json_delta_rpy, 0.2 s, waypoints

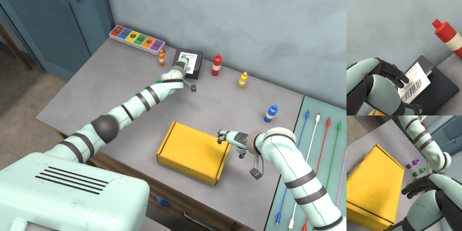R 476 -153 161, 9 3 -100, 25 97 5, 67, tips 13 -2 105, 18 77 106, 3 79 105. L 772 145 84, 44 11 -89, -87 -20 -45, 42, tips 13 -12 105, 18 -66 105, 3 -66 105. Base. Camera 109 -140 903, 46 24 -86, 44 -90 -1

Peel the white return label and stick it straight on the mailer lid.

{"right": {"position": {"x": 1.5, "y": -4.3, "z": -3.5}, "rotation": {"roll": -0.2, "pitch": 1.0, "yaw": -3.3}, "grip": 0.59, "thumb": {"thumb_x": 0.0, "thumb_y": 11.9, "thumb_z": 0.0}, "index": {"index_x": 0.0, "index_y": -10.9, "index_z": 0.0}, "middle": {"middle_x": 0.0, "middle_y": -12.4, "middle_z": 0.5}}, "left": {"position": {"x": 7.7, "y": 1.5, "z": -5.0}, "rotation": {"roll": -0.1, "pitch": 0.0, "yaw": 0.0}, "grip": 0.42, "thumb": {"thumb_x": 0.0, "thumb_y": -4.0, "thumb_z": 0.0}, "index": {"index_x": 0.0, "index_y": 5.0, "index_z": 0.0}, "middle": {"middle_x": 0.0, "middle_y": 5.0, "middle_z": 0.0}}, "base": {"forward": 0.1, "left": 0.0, "turn_left": 0.0}}
